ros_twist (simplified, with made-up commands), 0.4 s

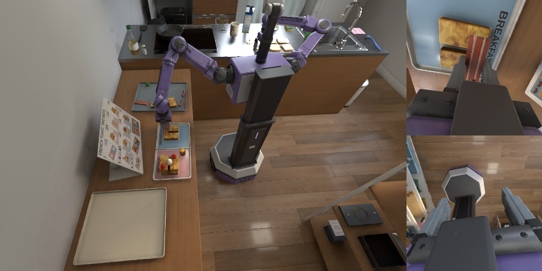R 379 -191 278, 0 0 -100, 0 -100 0, 94. L -52 620 83, 0 -1 -100, 18 98 -1, 31. Base. Camera -865 604 1044, 57 -17 -80, -25 -97 2

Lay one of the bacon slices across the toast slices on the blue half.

right_twist: {linear: {x: 0.000, y: 0.000, z: 0.000}, angular: {x: 0.00, y: 0.00, z: 0.00}}
right_gripper: {position: 0.094}
left_twist: {linear: {x: 0.000, y: 0.000, z: -0.076}, angular: {x: 0.03, y: 0.00, z: -0.02}}
left_gripper: {position: 0.029}
cmd_vel: {linear: {x: 0.000, y: 0.000}, angular: {z: 0.000}}
